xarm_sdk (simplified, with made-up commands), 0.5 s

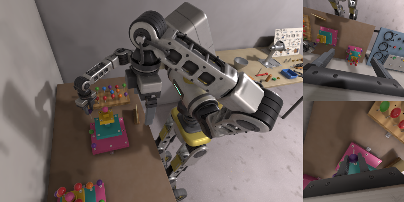R 535 -208 158, 0 0 -100, -70 -71 0, 26. L 345 209 606, 0 0 -100, 0 100 0, 110. Base. Camera 451 529 962, -27 -65 -71, -95 29 9
right.set_servo_cartesian([534.6, -207.7, 158.1, 179.8, 0.1, -44.7])
right.set_gripper_position(204)
left.set_servo_cartesian([345.3, 209.4, 605.7, -179.9, 0.0, -179.9])
left.set_gripper_position(850)
base.move(0.0, 0.0, 0.0)

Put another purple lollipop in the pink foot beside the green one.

right.set_servo_cartesian([536.0, -202.2, 137.4, 180.0, 0.1, -44.8])
right.set_gripper_position(181)
left.set_servo_cartesian([345.3, 209.0, 605.8, -179.9, 0.0, -180.0])
